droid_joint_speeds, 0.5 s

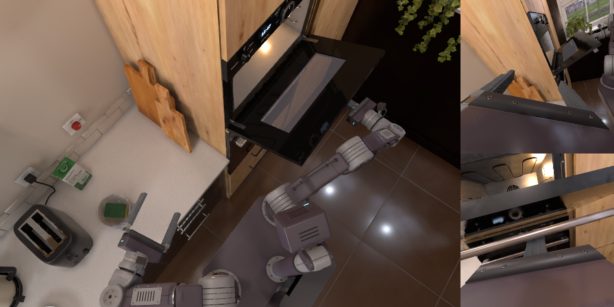R joints 111 53 71 78 96 -126, 143 -673 385, 98 -15 -11, -16 -99 1, 0. L joints 40 -8 112 75 107 33, 333 103 596, 33 -93 -18, -77 -16 -62, 110. Torso joints 795. Camera 41 129 1554, 23 -28 -93, -79 -61 -1

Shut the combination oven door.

[-0.21, -0.40, -0.09, 0.09, -0.12, 0.52, 1.00, 0.00, -0.01, 0.00, 0.00, 0.00, 0.00, 0.00, 0.000]
